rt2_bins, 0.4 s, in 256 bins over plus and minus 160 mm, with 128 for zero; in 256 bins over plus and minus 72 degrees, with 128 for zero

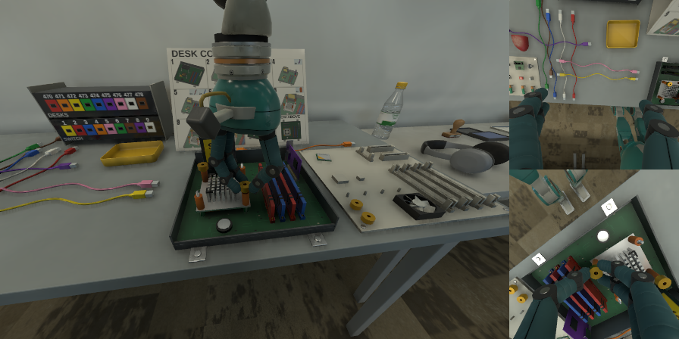R 408 -30 73, 1 0 -100, 53 85 0, 8, tips 0 -13 145, 12 12 146, -12 12 146. L 511 371 313, 0 1 -100, 0 -100 -1, 126, tips 0 75 145, 12 -74 147, -12 -74 147. Base. Head -8 33. Camera 196 -13 236, 83 -12 -54, -14 -99 0

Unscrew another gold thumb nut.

0 130 128 128 127 128 210 255 128 128 128 128 128 128 128 128 128 128 128 128 128 128 128 0 128 128 128 128 128 128 128 128 128 128 128 128 128 128
